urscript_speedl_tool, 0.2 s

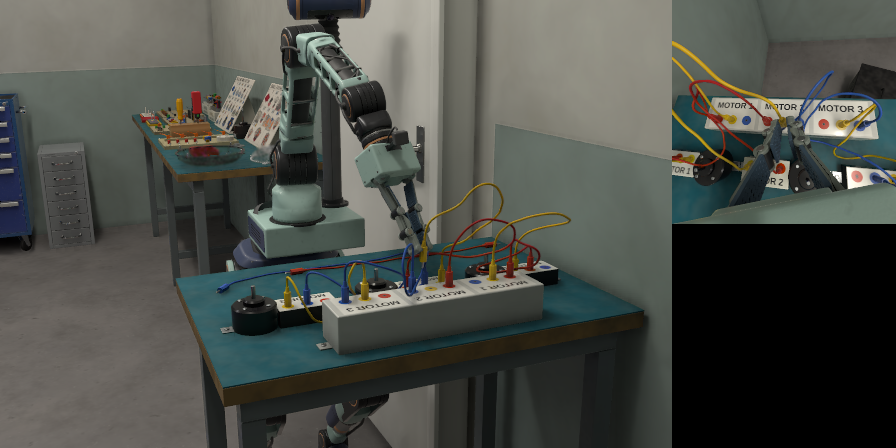R 134 365 1216, 31 83 -46, -80 -3 -59, 12. Base. Camera 1333, -1 26 97, 100 2 0

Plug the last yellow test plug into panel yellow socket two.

speedl(in_tool([-0.010, -0.019, 0.093, 0.02, 0.27, 0.17]), a=5)
rq_move(255)
set_base([0.000, 0.000, 0.00])
